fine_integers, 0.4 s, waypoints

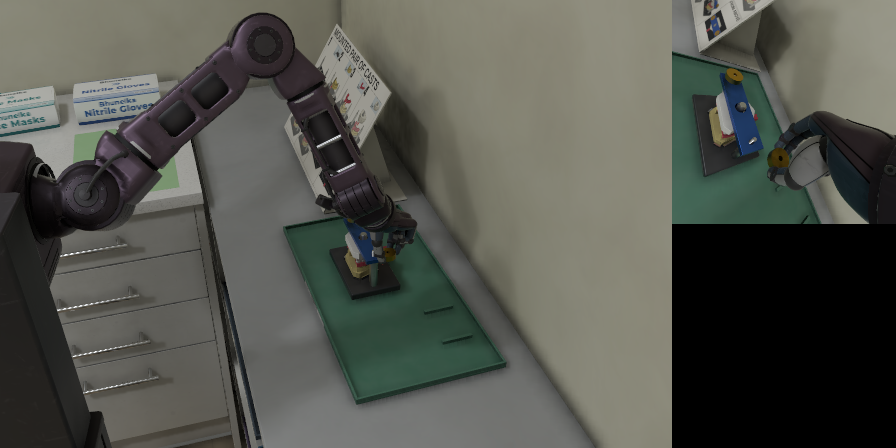R 202 -596 118, 0 -1 -100, 74 -68 1, 21, tips 12 21 104, 20 54 105, 5 55 105, -8 36 47, -18 35 43. Base. Camera -825 -430 903, 82 -6 -57, -9 -100 -3
20207,-59589,11825,28666,12614,-62,2128,1248,2097,10426,1989,5440,10529,522,5529,10511,-849,3584,4708,-1819,3492,4280,0,0,0

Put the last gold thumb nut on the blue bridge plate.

23332,-57538,12620,27549,14945,-89,628,1361,3220,10175,1889,4845,10386,511,5022,10319,-860,3568,4712,-1769,3445,4329,0,-17,4
